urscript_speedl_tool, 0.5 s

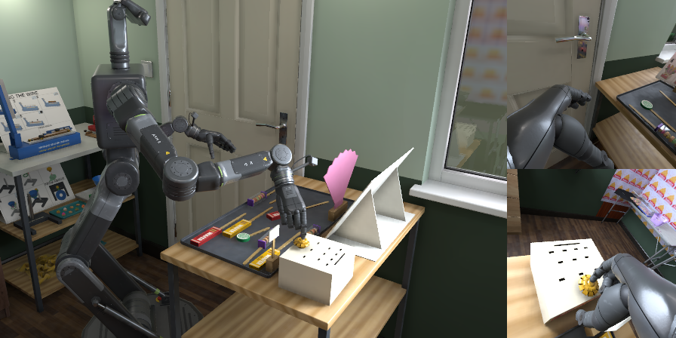R 147 649 1235, 17 99 2, 18 -1 -98, 34, tips 15 13 124, 15 80 126, 6 44 74, -10 40 66, -22 39 60. L -121 649 1942, 53 71 -47, -73 10 -67, 96, tips 15 12 123, 21 -106 124, 4 -106 125, -13 -107 122, -28 -104 102. Base. Camera 789, 1 35 94, 100 -2 0

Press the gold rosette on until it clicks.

speedl(in_tool([-0.004, 0.057, 0.030, 0.00, 0.00, 0.00]), a=5) # right
rq_move(166) # right
set_thumb([0.000, 0.000, 0.000]) # right
set_index([0.000, 0.002, 0.000]) # right
set_middle([0.000, 0.000, 0.000]) # right
set_ring([0.000, 0.000, 0.000]) # right
set_little([0.000, 0.000, 0.000]) # right
speedl(in_tool([0.001, 0.001, 0.001, 0.00, 0.00, 0.00]), a=5) # left
rq_move(0) # left
set_thumb([0.000, 0.000, 0.000]) # left
set_index([0.000, 0.000, 0.000]) # left
set_middle([0.000, 0.000, 0.000]) # left
set_ring([0.000, 0.000, 0.000]) # left
set_little([0.000, 0.000, 0.000]) # left
set_base([0.000, 0.000, 0.000])
